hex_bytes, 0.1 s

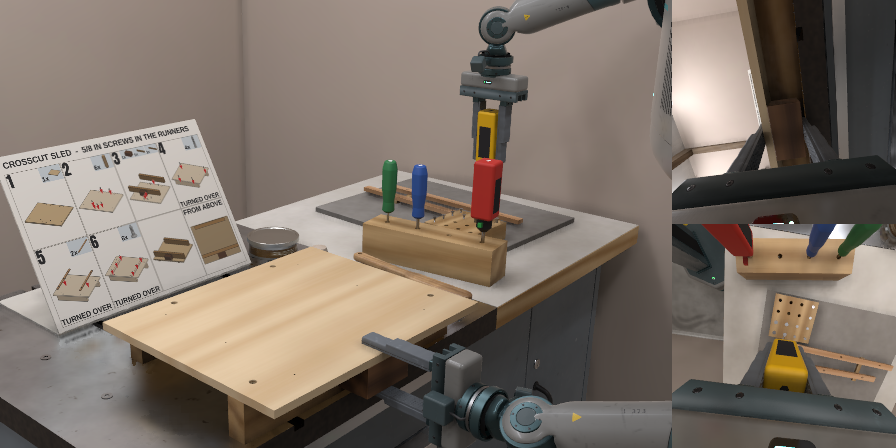R 316 440 1732, 0 100 -1, -75 1 66, 42. L 57 582 1102, -73 0 68, 0 100 0, 60. Base. Camera 624, 0 32 95, 100 -1 0

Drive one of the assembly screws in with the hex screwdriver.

800800800800800800C0A800800800800800800D7C800800800
